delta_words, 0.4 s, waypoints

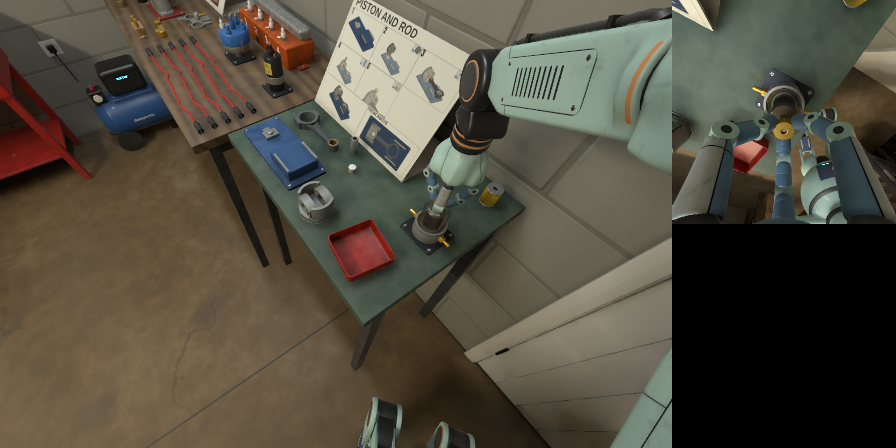R 209 468 366, 0 100 0, 51 0 -86, 19, tips 0 -17 146, 15 9 146, -16 9 146. Base. Camera 580, 0 83 56, 100 0 0

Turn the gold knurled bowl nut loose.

R up 1 ccw 49 close 15t500519489i474485482m526485482 B500500500
